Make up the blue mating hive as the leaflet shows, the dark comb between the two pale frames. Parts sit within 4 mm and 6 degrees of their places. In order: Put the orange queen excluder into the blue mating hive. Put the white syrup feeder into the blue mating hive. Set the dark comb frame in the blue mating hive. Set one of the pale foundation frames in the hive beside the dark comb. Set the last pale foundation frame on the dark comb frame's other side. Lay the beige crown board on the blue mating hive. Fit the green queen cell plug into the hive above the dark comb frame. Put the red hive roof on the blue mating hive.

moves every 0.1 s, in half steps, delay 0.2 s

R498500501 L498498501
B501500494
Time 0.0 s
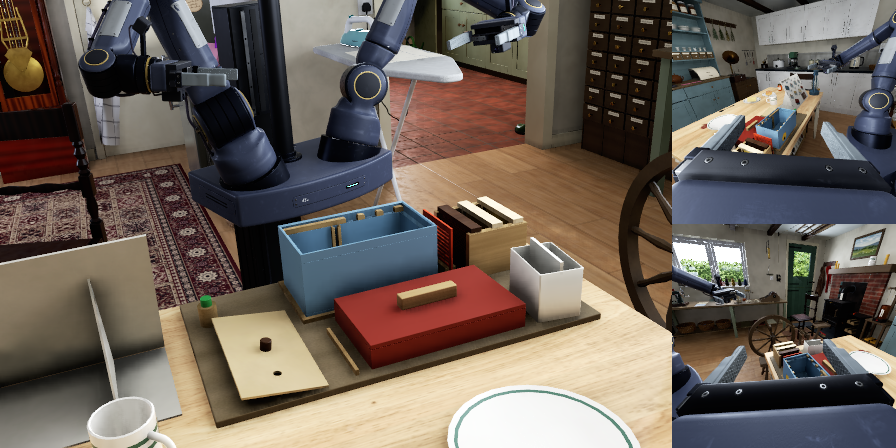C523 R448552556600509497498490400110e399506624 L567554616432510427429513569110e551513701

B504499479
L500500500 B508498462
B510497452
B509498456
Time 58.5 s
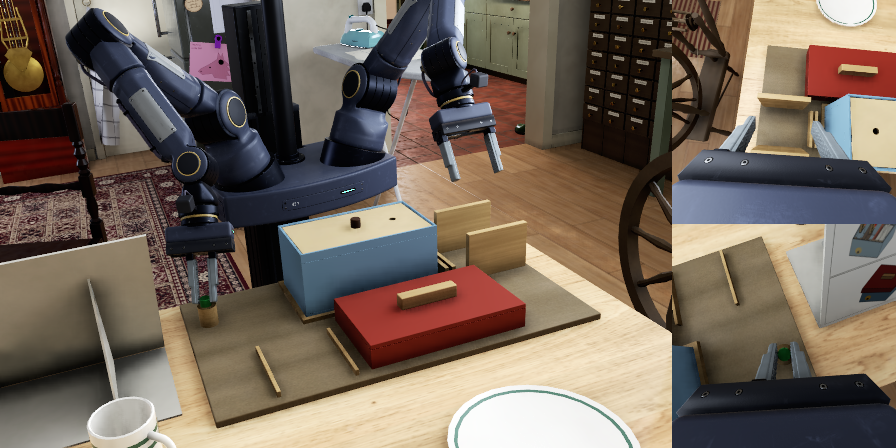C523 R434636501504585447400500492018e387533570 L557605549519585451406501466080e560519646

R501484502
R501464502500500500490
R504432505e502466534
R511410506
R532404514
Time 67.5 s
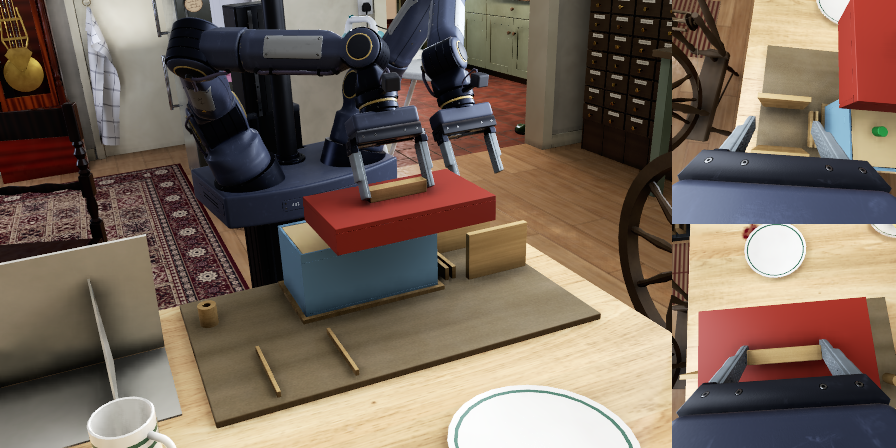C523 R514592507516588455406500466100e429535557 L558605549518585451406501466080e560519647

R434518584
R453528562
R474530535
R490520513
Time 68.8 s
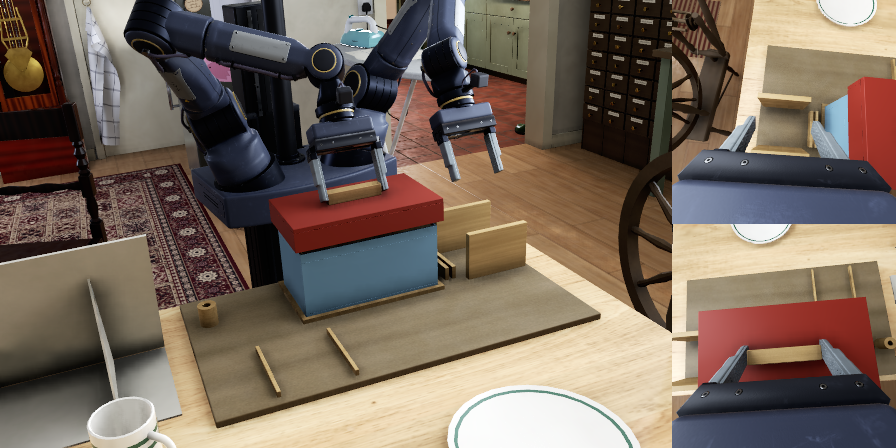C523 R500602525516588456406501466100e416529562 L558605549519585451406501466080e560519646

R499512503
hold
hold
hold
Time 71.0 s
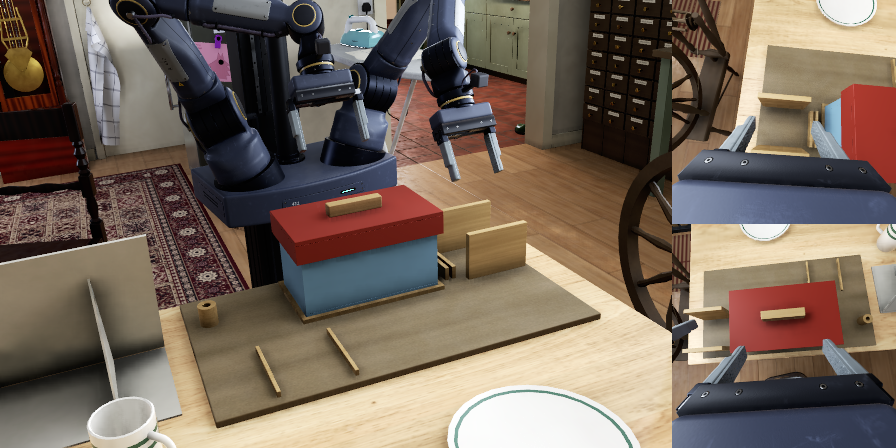C523 R492584546517588456406501466110e406515581 L558605549519585451406501466080e560519646

hold
hold
hold
hold
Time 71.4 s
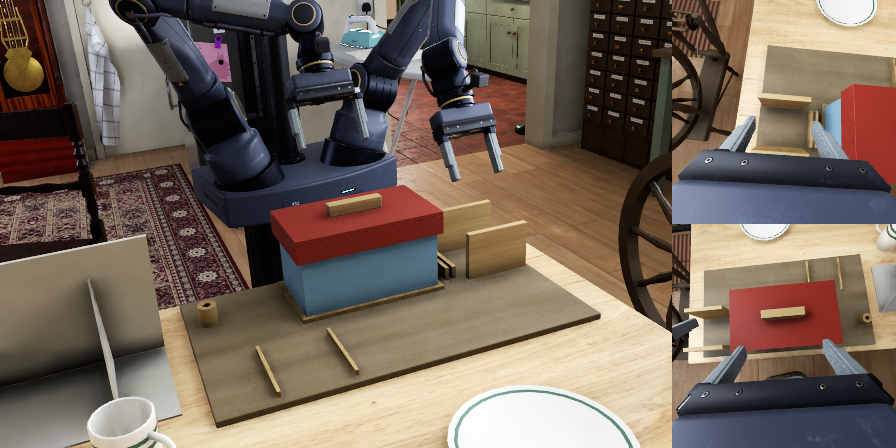C523 R492584546517588456406501466110e406515581 L558605549519585451406501466080e560519646

hold
hold
hold
hold
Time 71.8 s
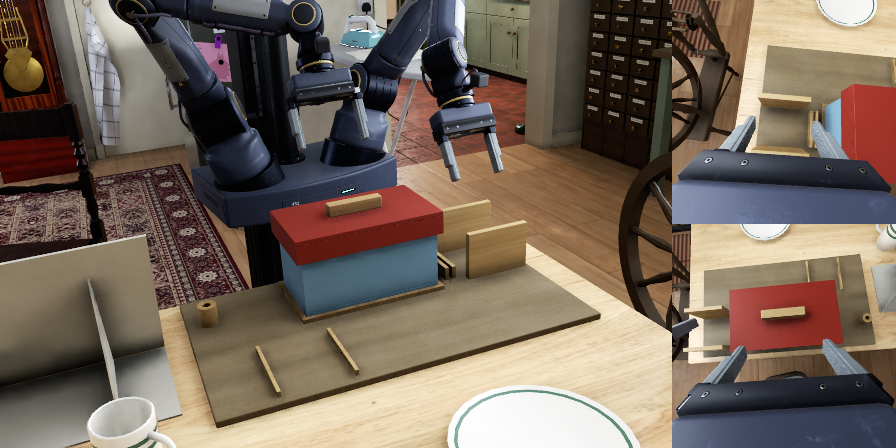C523 R492584546517588456406501466110e406515581 L558605549519585451406501466080e560519646

hold
hold
hold
hold
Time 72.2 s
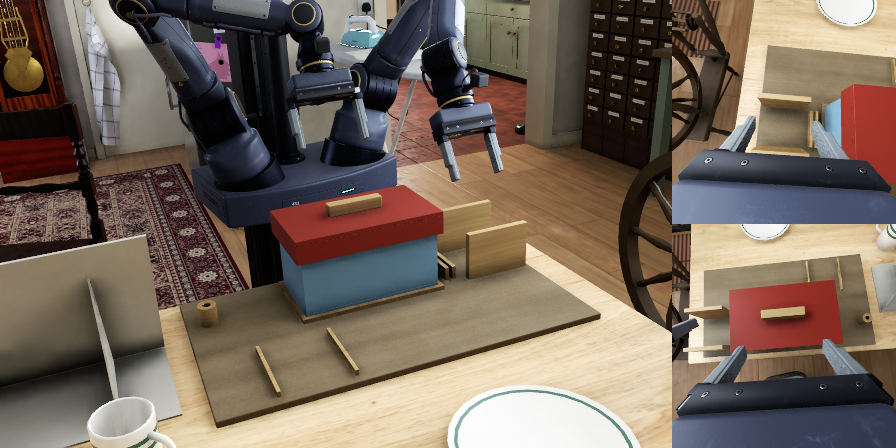C523 R492584546517588456406501466110e406515581 L558605549519585451406501466080e560519646

done
